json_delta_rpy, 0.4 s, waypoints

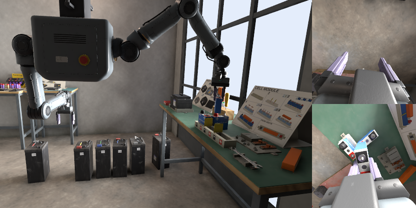R 87 -753 1016, 0 0 -100, -32 -95 0, 32. L 454 259 751, 0 0 -100, 0 -100 0, 94. Base. Camera -952 -314 1175, 98 -7 -19, -7 -100 3

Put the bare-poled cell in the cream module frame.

{"right": {"position": {"x": -65.8, "y": 42.2, "z": -10.6}, "rotation": {"roll": 0.3, "pitch": 0.0, "yaw": 25.1}, "grip": 0.00}, "left": {"position": {"x": -0.2, "y": -0.6, "z": -0.2}}}
